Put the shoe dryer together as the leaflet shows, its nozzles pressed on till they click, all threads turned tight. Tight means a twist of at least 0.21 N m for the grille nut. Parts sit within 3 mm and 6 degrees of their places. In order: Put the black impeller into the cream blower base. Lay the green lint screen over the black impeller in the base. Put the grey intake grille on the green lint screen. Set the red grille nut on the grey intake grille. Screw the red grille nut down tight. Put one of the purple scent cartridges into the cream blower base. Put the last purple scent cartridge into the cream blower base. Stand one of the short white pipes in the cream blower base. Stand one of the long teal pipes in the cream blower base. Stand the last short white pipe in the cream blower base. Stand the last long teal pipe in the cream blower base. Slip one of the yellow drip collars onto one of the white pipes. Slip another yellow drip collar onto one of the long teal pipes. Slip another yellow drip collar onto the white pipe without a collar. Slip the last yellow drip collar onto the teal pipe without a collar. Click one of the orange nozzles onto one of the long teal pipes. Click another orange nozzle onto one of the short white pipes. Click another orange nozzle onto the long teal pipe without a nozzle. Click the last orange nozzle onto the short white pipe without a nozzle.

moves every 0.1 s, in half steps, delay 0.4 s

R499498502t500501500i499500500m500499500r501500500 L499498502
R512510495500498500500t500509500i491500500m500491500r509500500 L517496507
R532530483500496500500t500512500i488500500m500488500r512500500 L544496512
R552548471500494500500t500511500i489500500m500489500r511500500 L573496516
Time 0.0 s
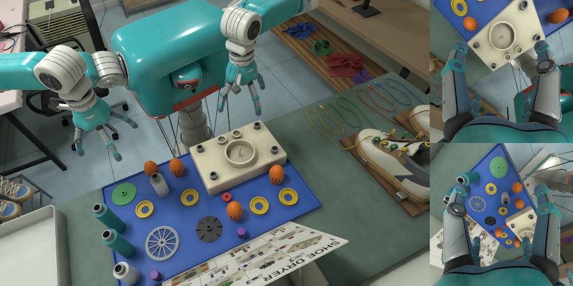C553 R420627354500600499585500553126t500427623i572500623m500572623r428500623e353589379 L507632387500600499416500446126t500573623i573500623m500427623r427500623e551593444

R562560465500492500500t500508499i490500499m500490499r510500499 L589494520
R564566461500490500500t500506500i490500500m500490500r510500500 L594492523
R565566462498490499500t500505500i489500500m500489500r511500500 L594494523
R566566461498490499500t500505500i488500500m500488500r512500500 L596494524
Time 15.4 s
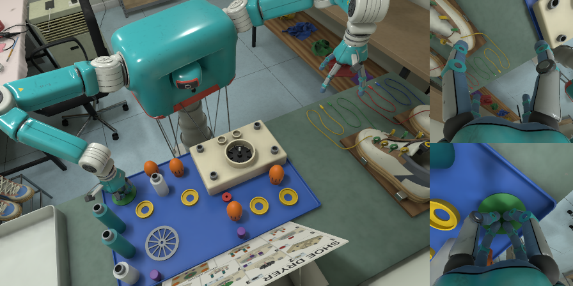C553 R400703354500600499482501598007t500491621i513500621m500511621r490500621e341613377 L582637405500600499416500446126t500573623i573500623m500427623r427500623e582604475

R547406509
R562416515
R575428517
R584444520e567458454
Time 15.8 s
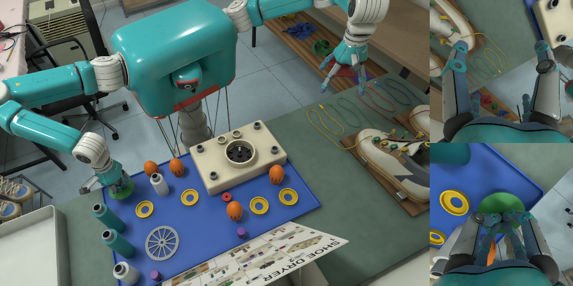C553 R403689355500600499482501598006t500491621i512500622m500510622r490500621e339611381 L582637405500600500416500446126t500573623i573500623m500427623r427500623e582604475

R592458522e579454454
R597468522e592456456
R601478522
R600488524
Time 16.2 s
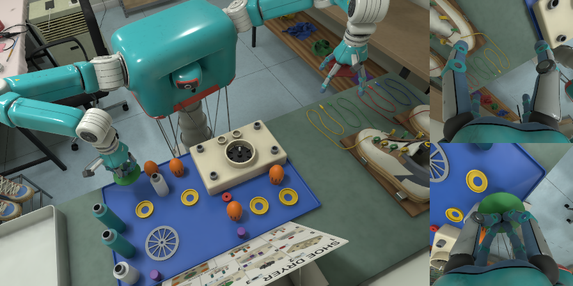C553 R416671358500600499482501598006t500491621i512500622m500510622r490500621e346606375 L582637405500600500416500446126t500573623i573500623m500427623r427500623e582604475

R602496525
R602500525
R603502523e611484487
R600504524
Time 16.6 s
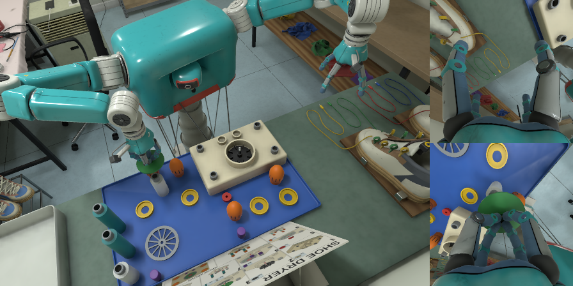C553 R440664364500600499482501598006t500491621i512500622m500510622r490500621e372595364 L582637405500600500416500446126t500573623i573500623m500427623r427500623e582604475

R600504524
R600508524
R600510524
R600512524
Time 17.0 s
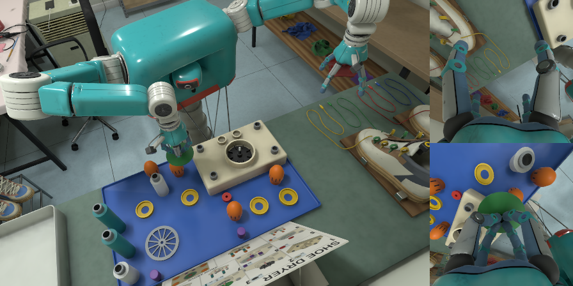C553 R463664369500600500482500598006t500491621i512500622m500510622r490500621e396592360 L582638405500600500416500446126t500573623i573500623m500427623r427500623e582604475

R600516524
R588522522
R568530518
R540524510
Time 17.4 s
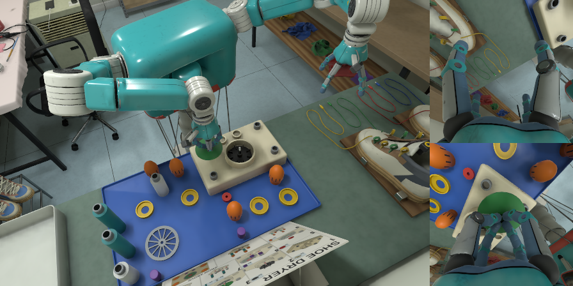C553 R486667375500600500482500598006t500491621i512500622m500510622r490500621e420595362 L582638405500600500416500446126t500573623i573500623m500427623r427500623e582604475

R514510503
R502500501499500497500
hold
hold
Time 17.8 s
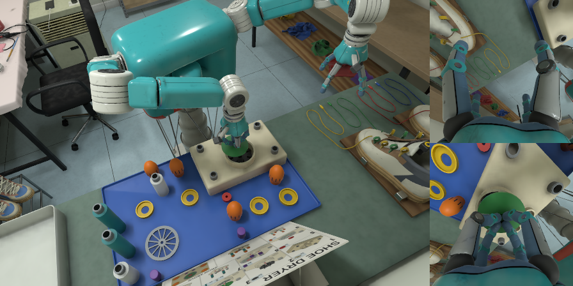C553 R504673379500600500482500598006t500491621i512500622m500510622r490500621e435600366 L582638405500600500416500446126t500573623i573500623m500427623r427500623e582604475

hold
hold
R496496503
hold
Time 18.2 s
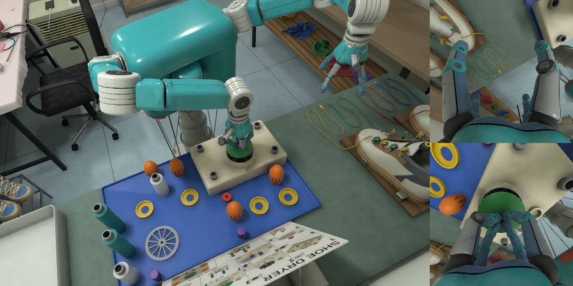C553 R505674379501600500482500598006t500491621i512500622m500510622r490500621e435601366 L582638405500600500416500446126t500573623i573500623m500427623r427500623e582604475

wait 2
R503498504
R504500505
R502510505
R499520502e508506502
R499516502
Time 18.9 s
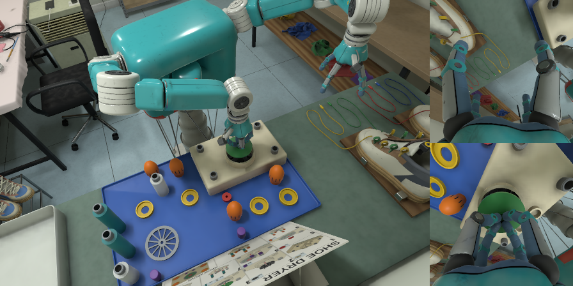C553 R504674379501600500482500598006t500491621i512500622m500510622r490500621e435600366 L582638405500600500416500446126t500573623i573500623m500427623r427500623e582604475

R499504502
hold
hold
R499512502
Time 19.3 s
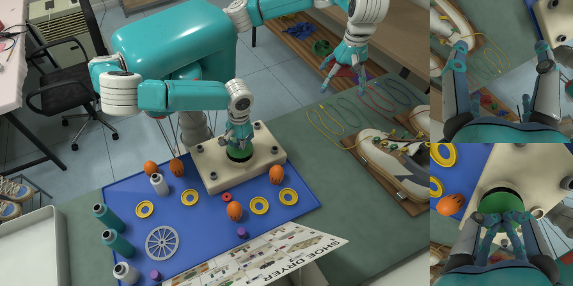C553 R505677379501600500482500598006t500491621i512500622m500510621r490500621e436601366 L582638405500600500416500446126t500573623i573500623m500427623r427500623e582604475

R499528502
R499528502
R498520504
R498508504
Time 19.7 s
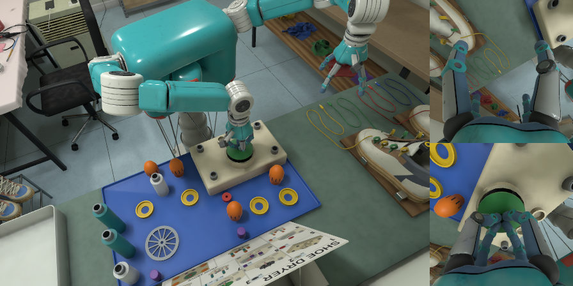C553 R505677379501600500482501598006t500491621i512500622m500510621r490500621e436601366 L582637405500600500416500446126t500573623i573500623m500427623r427500623e582604475

R498502504
hold
hold
R498498504t500515490i475500482m500476482r524500482
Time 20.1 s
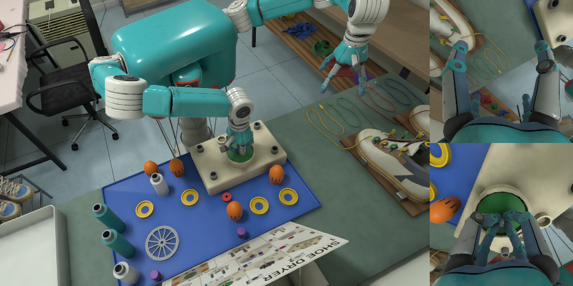C553 R505683379501600500482501598006t500491621i512500622m500510621r490500621e437604366 L582638405500600500416500446126t500573623i573500623m500427623r427500623e582604475

R498496504t500505496i486500492m500488492r512500492
Rt500494501i502500500m500503500r496500500
Rt500490503i508500502m500509502r490500502
Rt500488503i509500501m500511502r489500502
R500494500t500493502i507500502m500508502r492500502
R498480499r497500501
R497466501t500501500
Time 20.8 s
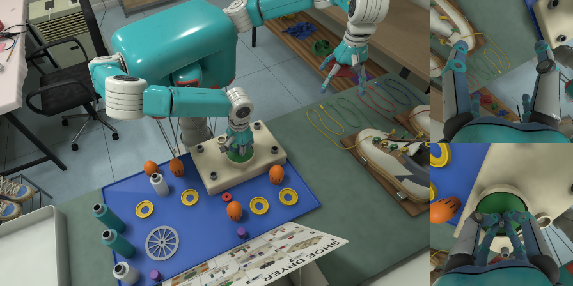C553 R505683379501600500482500598007t500490620i512500622m500510621r490500621e437604366 L582638405500600500416500446126t500573623i573500623m500427623r427500623e582604475

R499462502
R500466500
R500480500
R499492502
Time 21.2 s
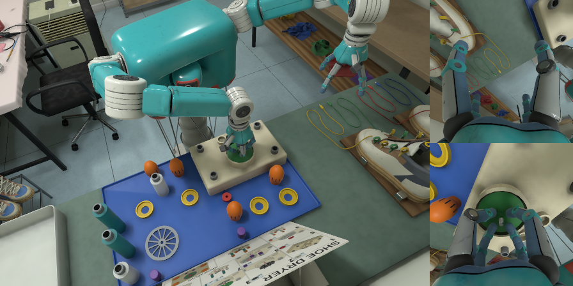C553 R505681379501600500482500598027t500479623i520500623m500520623r480500623e437603366 L582638405500600500416500446126t500573623i573500623m500427623r427500623e582604475

hold
hold
R486484488500498500500t500492500i507500500m500508500r492500500
R471472473500494500500t500483500i516500500m500516500r484500500
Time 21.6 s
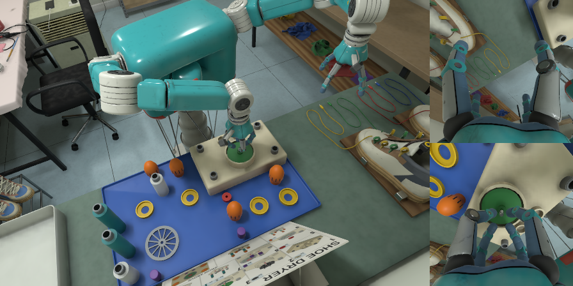C553 R505675379501600500482500598026t500480623i520500624m500520623r480500623e436601366 L582638405500600500416500446126t500573623i573500623m500427623r427500623e582604475

R452480454500492500500t500477500i523500500m500524500r476500500
R438494437500490500500t500474500i527500500m500527500r473500500
R431506429500488500500t500473499i528500499m500528499r472500499
R429510430500488500500t500478499i524500499m500524499r476500499
R429514433499488502500
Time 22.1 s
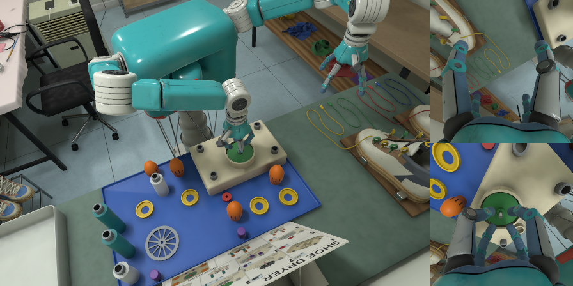C553 R502673376501600500480500598039t500473624i526500624m500526623r474500623e432599365 L582638405500600500416500446126t500573623i573500623m500427623r427500623e582604475

R432516432499488502500m500508500
R430520431500488500500t500498500e438512485
R430522431500490500500
R434520433500490500500
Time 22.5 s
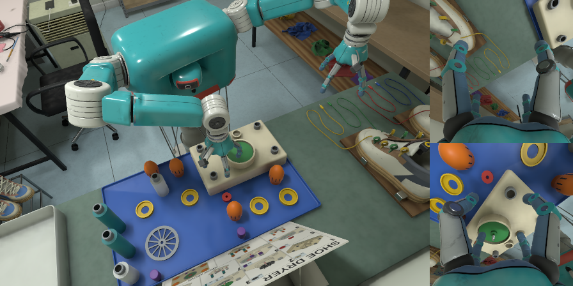C553 R488673361501600500472500596102t500441623i557500624m500557623r443500624e417601358 L582638405500600500416500446126t500573623i573500623m500427623r427500623e582604475

R434522433500488500500
R434524433500488500500
R431524434497490501500
R433526435497490501500
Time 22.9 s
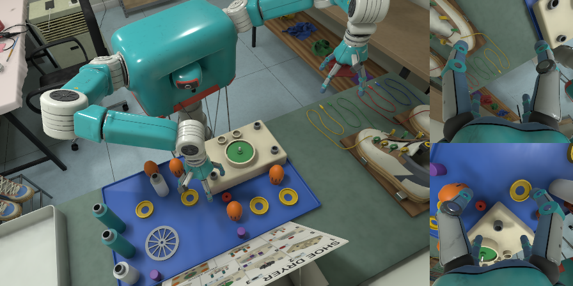C553 R473678346501600500463501593116t500435623i564500623m500565623r435500623e403604354 L582637405500600500416500446126t500573623i573500623m500427623r427500623e582604475

R435530436500488500500
R435536436500488500500
R439540440500490500500
R454542455500492500500
